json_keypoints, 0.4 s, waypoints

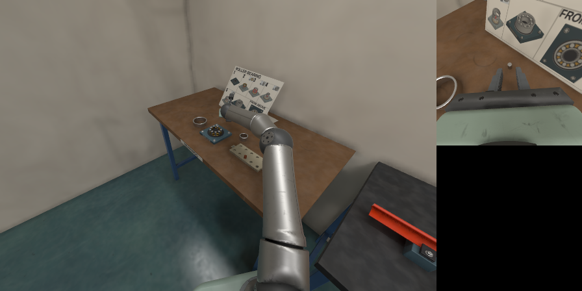R 901 -96 71, 79 -25 -57, -30 -95 0, 28. Base. Head -10 40. Camera 16 135 591, 75 -13 -64, -18 -98 0
{"arm": {"points": [806.7, -66.3, 139.3, 908.3, -73.0, 71.3, 893.9, -119.2, 71.6]}, "base": [0.0, 0.0, 0.000], "head": [-0.176, 0.700]}

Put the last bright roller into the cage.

{"arm": {"points": [853.7, -88.4, 106.2, 956.2, -89.4, 39.4, 944.3, -136.2, 39.2]}}
